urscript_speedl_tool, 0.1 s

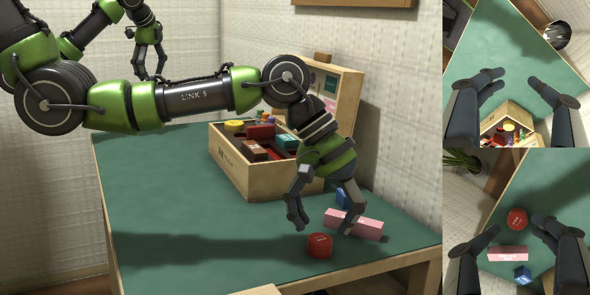R 162 341 578, 3 100 -2, -86 3 50, 49, tips 0 -34 145, 12 32 147, -12 32 147. L -206 206 1197, 0 100 0, 58 0 82, 36, tips 0 27 145, 12 -26 146, -12 -26 146. Base. Camera 397, 0 34 94, 100 0 0

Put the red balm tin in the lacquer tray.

speedl(in_tool([0.000, 0.001, 0.040, 0.00, 0.00, 0.00]), a=5) # right
rq_move(156) # right
set_thumb([0.000, 0.000, 0.000]) # right
set_index([0.000, 0.000, 0.000]) # right
set_middle([0.000, 0.000, 0.000]) # right
speedl(in_tool([0.000, 0.000, 0.000, 0.00, 0.00, 0.00]), a=5) # left
rq_move(181) # left
set_thumb([0.000, 0.000, 0.000]) # left
set_index([0.000, 0.000, 0.000]) # left
set_middle([0.000, 0.000, 0.000]) # left
set_base([0.000, 0.000, 0.00])
